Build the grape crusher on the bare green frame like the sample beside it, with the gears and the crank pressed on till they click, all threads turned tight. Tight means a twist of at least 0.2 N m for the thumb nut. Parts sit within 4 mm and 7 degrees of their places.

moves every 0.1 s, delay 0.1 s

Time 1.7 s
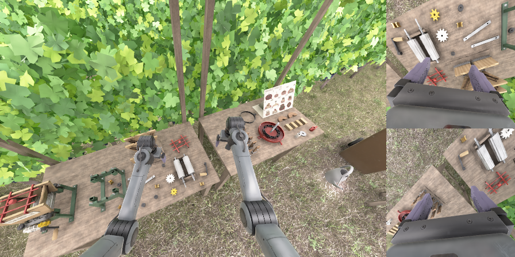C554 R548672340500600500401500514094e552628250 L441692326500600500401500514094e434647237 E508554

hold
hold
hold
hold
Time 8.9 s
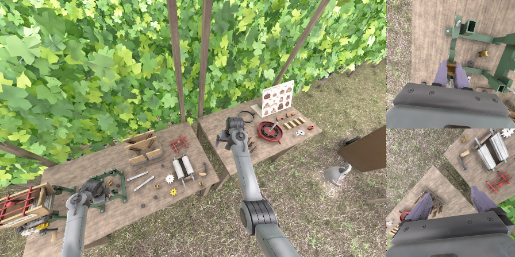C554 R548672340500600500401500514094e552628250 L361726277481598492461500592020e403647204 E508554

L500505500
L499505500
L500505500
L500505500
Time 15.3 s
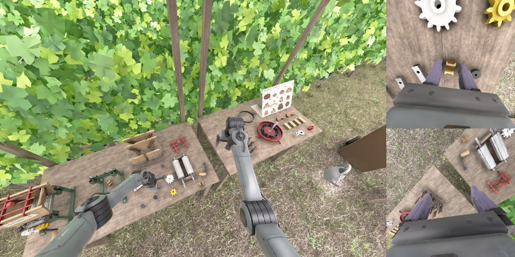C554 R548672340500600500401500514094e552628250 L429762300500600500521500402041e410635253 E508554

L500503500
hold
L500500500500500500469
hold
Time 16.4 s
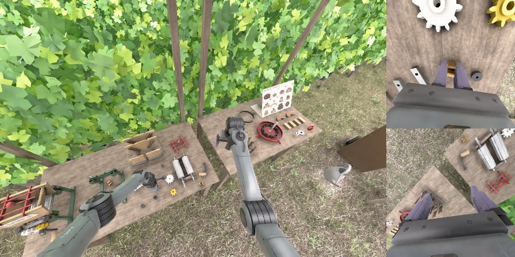C554 R548672340500600500401500514094e552628250 L429762300500600500521500402020e410635254 E508554

L470463489499498500500e445475492
L465462486499498500500e447474487
L465462486500497500500
L466461488500497499500
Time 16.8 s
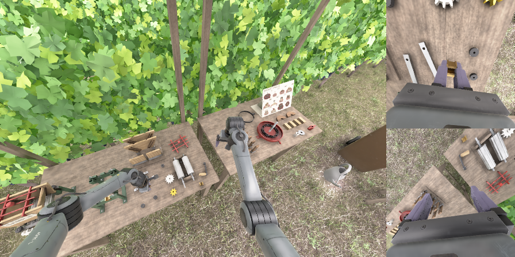C554 R548672340500600500401500514094e552628250 L416746296499600500524500403020e387624250 E508554

L465461488499497499500
L464462487499497500500
L463464487500497500500
L460469486500498500500
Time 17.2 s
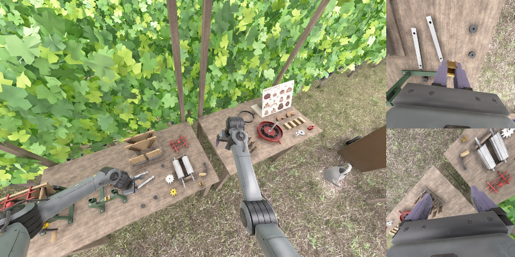C554 R548672340500600500401500514094e552628250 L401729290500600500529500404020e369610243 E508554

L457474485500498500500
L454481484500497500500
L451488482500497500500
L450494482500497500500
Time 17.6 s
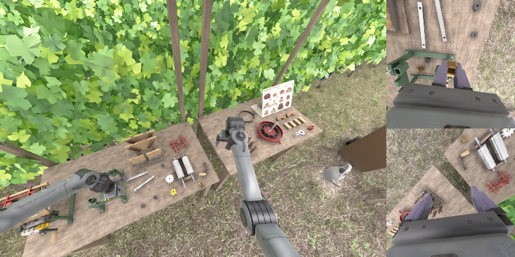C554 R548672340500600500401500514094e552628250 L382717283500600500533500405020e358596235 E508554

L449498482500497500500
L450501482500497500500
L452504483500497500500
L465514488500498500500
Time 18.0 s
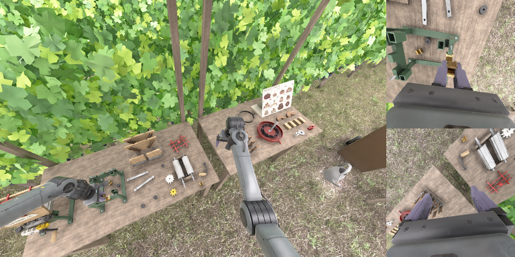C554 R548672340500600500401500514094e552628250 L360716276500600500537500407020e353588230 E508554

L480524493500498500500
L493524497
L498517499
L499508500
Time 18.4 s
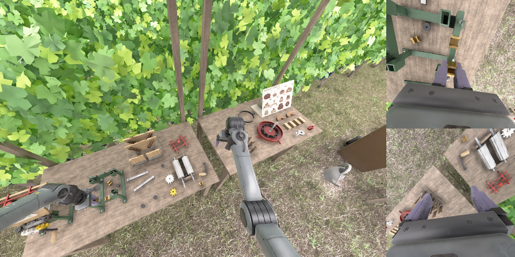C554 R548672340500600500401500514094e552628250 L349724272500600500540500408020e355592230 E508554

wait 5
L500500500
hold
hold
L500501500
L500503500
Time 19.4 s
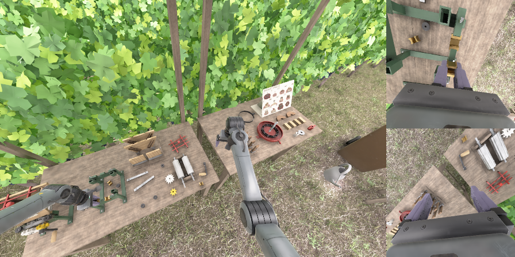C554 R548672340500600500401500514094e552628250 L349726272500600500540500408020e355594230 E508554

L500505500
L500505500
L501505500
L500506500
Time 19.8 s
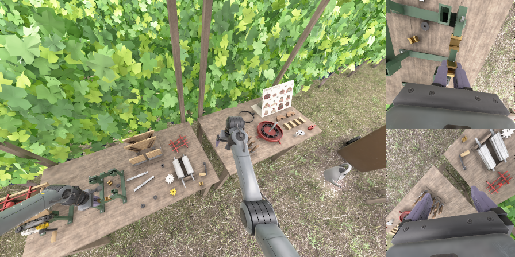C554 R548672340500600500401500514094e552628250 L349728272500600500540500408020e356596230 E508554

L500506500
L500505500
L500505500
L500505500
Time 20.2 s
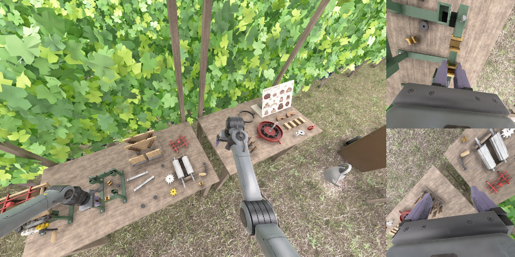C554 R548672340500600500401500514094e552628250 L349731272500600500540500408020e357598231 E508554

L500505500
L500505500
L500504500
L500502500
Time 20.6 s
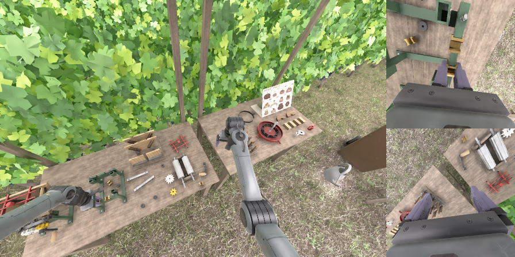C554 R548672340500600500401500514094e552628250 L349733272500600500540500408020e358601231 E508554

hold
hold
L500501500500500500510
L500501500500500500509
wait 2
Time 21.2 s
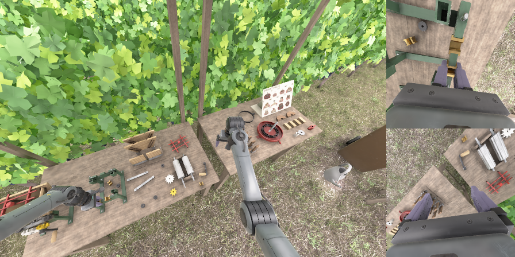C554 R548672340500600500401500514094e552628250 L349733272500600500540500408020e359601232 E508554

hold
hold
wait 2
L500486500
L500471500
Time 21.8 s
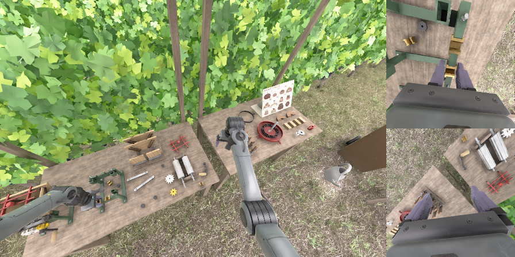C554 R548672340500600500401500514094e552628250 L349733272500600500540500408029e359601232 E508554

L498460500
L500456500
L500453500
L500452500
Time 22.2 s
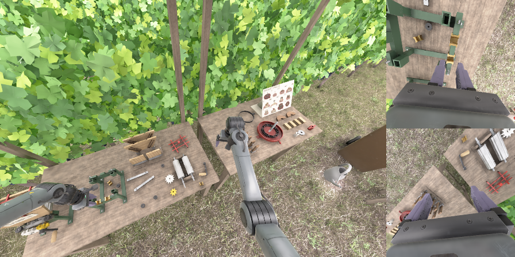C554 R548672340500600500401500514094e552628250 L349715272500600500540500408029e353587228 E508554

L500453500
L500455501
L500463500
L501473500
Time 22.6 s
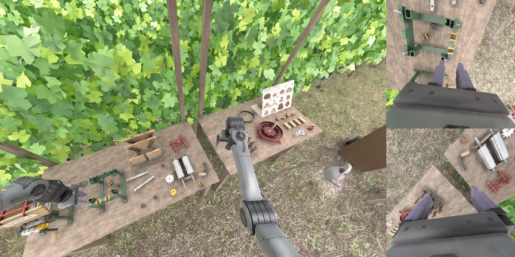C554 R548672340500600500401500514094e552628250 L349697272500600500540500408029e349570224 E508554

L501486500
hold
L500500500
hold
hold
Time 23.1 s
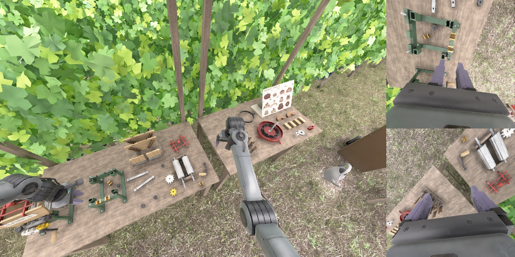C554 R548672340500600500401500514094e552628250 L349690272500600500540500408029e349564222 E508554

B500500494
B500500482
B500500469
B500500457
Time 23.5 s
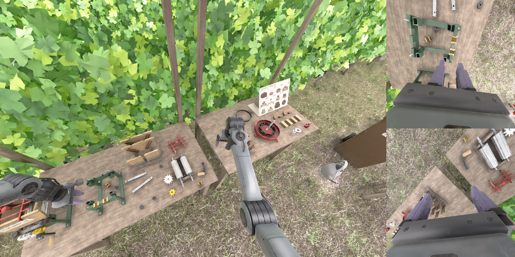C554 R550676343500600500401500514094e554632254 L352694275500600500540500408029e351569224 E508554

B500500447
B500500438
B500500432
B500500427
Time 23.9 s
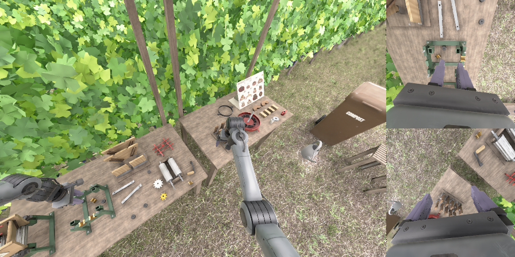C554 R552674340500600500401500516094e553630252 L352692276500600500538500408029e350566222 E508554

B500500425
B500500425
B500501428
B499501433
